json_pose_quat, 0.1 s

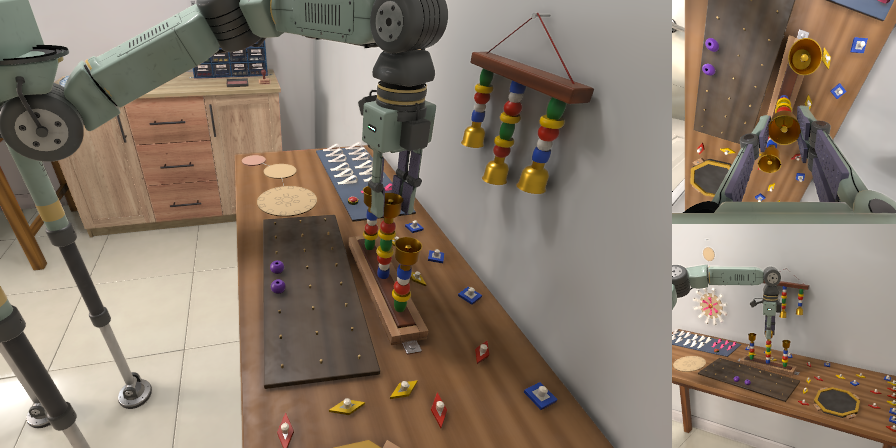R 757 -240 169, 0 0 -100, 95 30 0, 33. Base. Camera 564 -737 468, 18 82 -54, 98 -21 1
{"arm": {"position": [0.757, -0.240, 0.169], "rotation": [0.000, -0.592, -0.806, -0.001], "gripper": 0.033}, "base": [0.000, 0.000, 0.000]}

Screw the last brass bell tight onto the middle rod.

{"arm": {"position": [0.757, -0.239, 0.169], "rotation": [0.000, -0.676, -0.737, -0.001], "gripper": 0.024}}
